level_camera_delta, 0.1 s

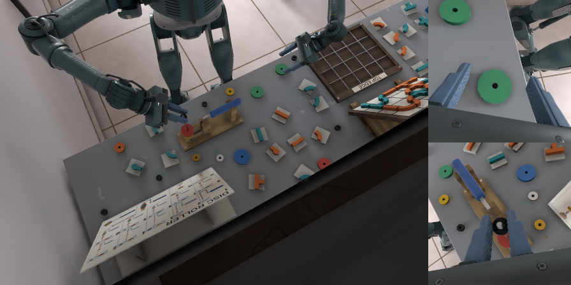R -116 779 369, 70 72 3, 5 0 -100, 19. L 258 929 671, -70 71 -9, -12 0 99, 73. Base. Camera 981, -2 94 34, 100 2 0

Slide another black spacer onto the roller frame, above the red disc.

R499529500500500500491 L499509499 B500500500
